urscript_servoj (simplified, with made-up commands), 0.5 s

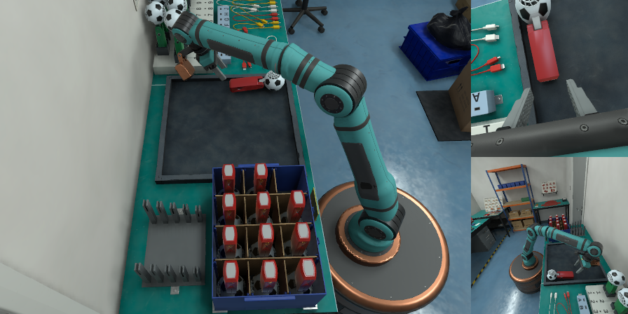R joints 31 26 69 -18 109 -37, 688 -448 107, -50 -4 -87, -8 100 0, 54. Base. Camera 596 547 1014, 2 -55 -83, -100 -4 0
servoj([0.5374, 0.4606, 1.2035, -0.3058, 1.8978, -0.6494])
rq_move(129)
set_base([0.000, 0.000, 0.0000])

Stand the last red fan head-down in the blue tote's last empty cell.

servoj([0.5621, 0.4203, 1.3884, -0.3172, 1.7457, -0.6226])
